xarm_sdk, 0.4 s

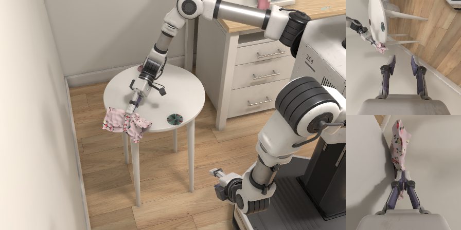R 664 -362 670, 61 63 -48, 33 35 88, 2. L 484 91 736, 7 -78 -62, -14 61 -78, 40. Camera 813 688 1662, -21 -69 -70, -96 29 0
right.set_servo_cartesian([664.3, -361.5, 670.0, 118.8, 0.1, 135.8])
right.set_gripper_position(15)
left.set_servo_cartesian([483.7, 90.7, 736.4, -128.7, -3.9, -171.6])
left.set_gripper_position(353)

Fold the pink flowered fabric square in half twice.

right.set_servo_cartesian([643.2, -383.8, 668.1, 117.8, -0.1, 135.8])
right.set_gripper_position(12)
left.set_servo_cartesian([483.8, 90.9, 736.3, -128.7, -3.9, -171.6])
